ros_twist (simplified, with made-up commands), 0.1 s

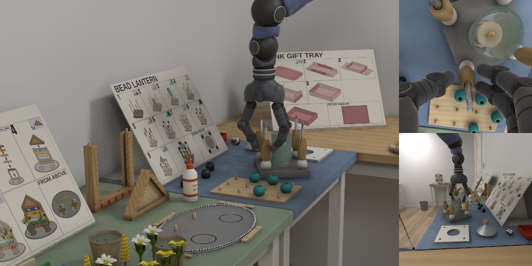R 569 -566 96, -2 1 -100, -94 34 2, 30, tips 0 -27 176, 15 25 178, -15 26 178. Base. Camera 729 1198 538, 1 -97 -23, -100 -1 -2

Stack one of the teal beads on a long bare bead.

twist: {linear: {x: 0.001, y: 0.000, z: 0.172}, angular: {x: 0.01, y: -0.08, z: 0.00}}
gripper: {position: 0.030}
thumb: {thumb_x: 0.000, thumb_y: 0.000, thumb_z: 0.000}
index: {index_x: 0.000, index_y: 0.000, index_z: 0.000}
middle: {middle_x: 0.000, middle_y: 0.000, middle_z: 0.000}
cmd_vel: {linear: {x: 0.000, y: 0.000}, angular: {z: 0.00}}
